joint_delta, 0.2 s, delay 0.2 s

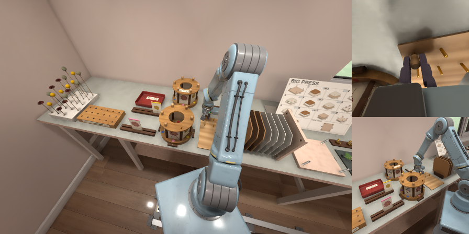R joints 31 36 8 116 -18 33 5, 476 -194 834, 1 0 -100, -50 -87 0, 17. Torso joints 473. Base. Head -18 49. Camera 14 161 1458, 63 -20 -75, -31 -95 0

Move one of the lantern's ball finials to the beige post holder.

R500500500500500500500510 B500500500
